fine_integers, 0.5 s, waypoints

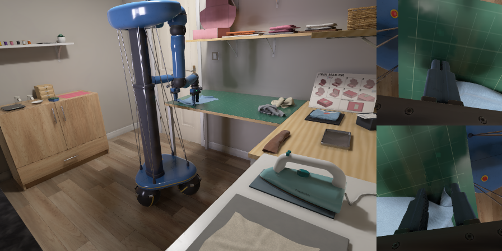R 353 -125 845, 0 -1 -100, -100 7 0, 36. L 356 134 827, 0 0 -100, 100 0 0, 2. Base. Camera -1194 -1401 1380, 70 62 -36, 65 -76 -6
35311,-12467,84463,21334,-22988,94,3633,35595,13387,82725,22175,22218,66,193,0,0,0

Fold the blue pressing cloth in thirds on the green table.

35045,-12175,83731,21271,-23064,38,3633,35591,13392,82721,22141,22184,148,0,6,-16,1
